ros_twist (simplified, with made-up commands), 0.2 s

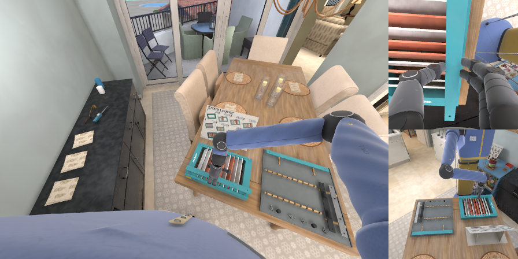R 481 22 111, 0 -1 -100, -100 2 0, 28, tips 0 -27 176, 15 24 178, -15 24 178. Base. Camera 130 25 975, 61 23 -76, 35 -94 0

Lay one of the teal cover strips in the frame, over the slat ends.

twist: {linear: {x: -0.006, y: 0.009, z: -0.036}, angular: {x: 0.00, y: 0.00, z: 0.00}}
gripper: {position: 0.013}
thumb: {thumb_x: 0.000, thumb_y: 0.000, thumb_z: 0.000}
index: {index_x: 0.000, index_y: 0.000, index_z: 0.000}
middle: {middle_x: 0.000, middle_y: 0.000, middle_z: 0.000}
cmd_vel: {linear: {x: 0.000, y: 0.000}, angular: {z: 0.00}}
